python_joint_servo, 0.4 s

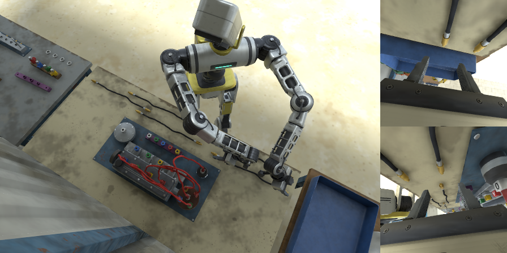R joints 86 -7 -116 56 107 -107 7, 409 -57 76, -39 -52 -75, 80 -60 0, 60. L joints 87 15 -117 58 60 -72 -73, 644 232 76, 43 50 -75, -76 65 0, 60. Torso joints 467. Base. Camera 695 -262 1176, -38 7 -92, 18 98 1
right.servo_j([1.509, -0.115, -2.031, 0.970, 1.875, -1.875, 0.117])
right.gripper.move(0.060)
left.servo_j([1.527, 0.265, -2.044, 1.007, 1.040, -1.250, -1.282])
left.gripper.move(0.060)
torso.move(0.467)
base.move(0.000, 0.000, 0.000)

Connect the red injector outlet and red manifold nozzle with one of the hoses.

right.servo_j([1.460, -0.124, -2.041, 0.918, 1.854, -1.851, 0.120])
right.gripper.move(0.025)
left.servo_j([1.475, 0.229, -2.044, 0.934, 1.026, -1.222, -1.276])
left.gripper.move(0.025)
